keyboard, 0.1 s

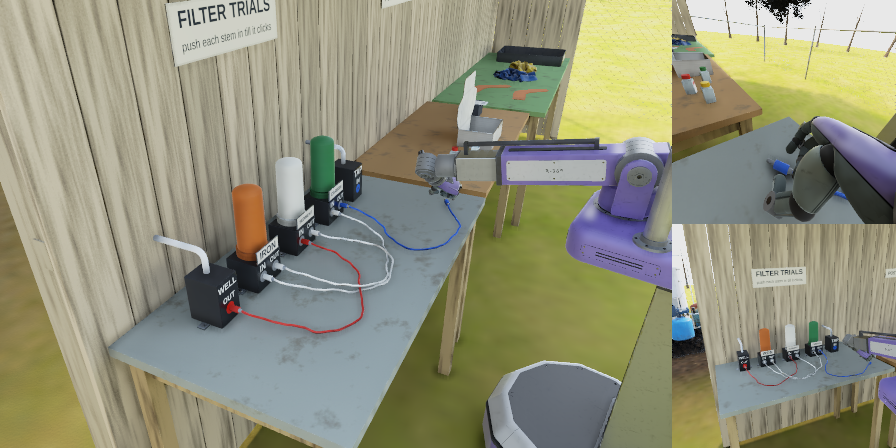R 377 790 1645, -8 85 52, 99 1 15, 16, tips 17 24 104, 18 73 105, 6 36 87, -8 32 78, -18 32 70. Base. Camera 837, 0 48 88, 100 1 0

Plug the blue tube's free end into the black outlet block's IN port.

> d4 f3 w1
